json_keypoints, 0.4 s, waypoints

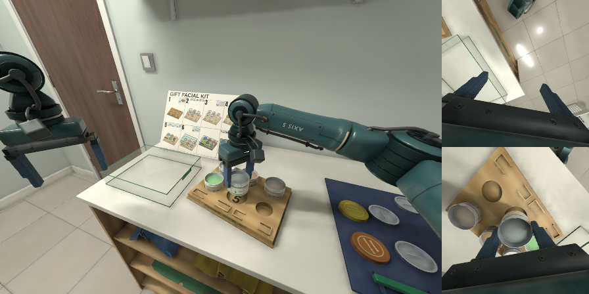R 472 -47 94, 1 0 -100, -51 86 0, 64. L 399 350 174, 0 0 -100, -50 87 0, 110. Base. Camera 120 1 401, 87 1 -49, 1 -100 0
{"right": {"points": [471.1, -47.8, 214.1, 493.2, -83.7, 94.2, 450.8, -11.2, 94.1]}, "left": {"points": [399.3, 349.7, 294.1, 366.5, 406.4, 174.4, 431.4, 293.7, 173.8]}, "base": [0.0, 0.0, 0.000]}

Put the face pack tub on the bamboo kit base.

{"right": {"points": [471.1, -47.5, 190.2, 491.7, -80.9, 70.3, 452.3, -13.6, 70.1]}, "left": {"points": [399.3, 349.6, 294.2, 366.4, 406.2, 174.5, 431.3, 293.6, 174.0]}, "base": [-0.1, 0.1, 0.000]}
